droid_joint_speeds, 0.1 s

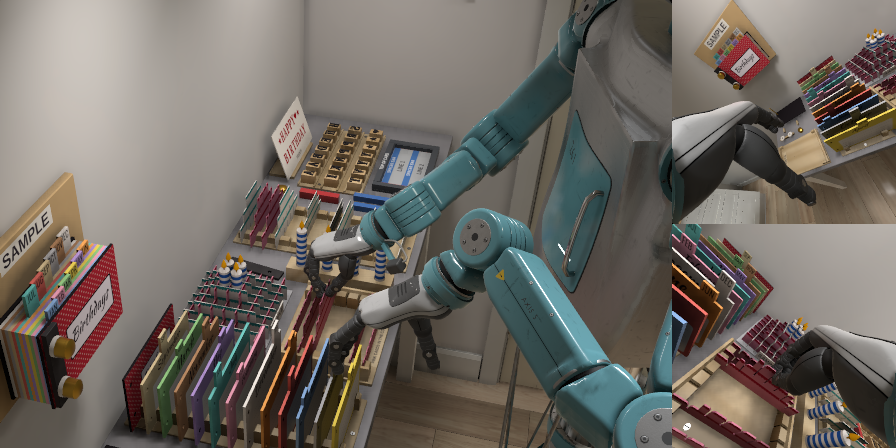R joints 27 19 -57 100 -12 -82 72, 463 -109 99, 13 -4 -99, 96 -25 14, 0, tips 15 40 124, 23 53 125, 6 53 124. L joints 40 59 -48 139 35 -89 64, 390 230 267, 0 0 -100, -100 0 0, 96, tips 15 12 123, 21 -106 124, 4 -106 125. Torso joints 435. Base. Camera 480 1007 1016, -2 -82 -57, -100 0 3

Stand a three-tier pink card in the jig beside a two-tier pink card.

[-0.04, 0.05, 0.05, -0.02, 0.06, 0.15, 0.04, 1.00, 0.000, 0.000, 0.000, 0.000, 0.000, 0.000, 0.000, 0.000, 0.000, 0.00, 0.00, 0.00, 0.00, 0.00, 0.00, 0.00, 0.00, 0.000, 0.000, 0.000, 0.000, 0.000, 0.000, 0.000, 0.000, 0.000, 0.000, 0.000, 0.000, 0.00]
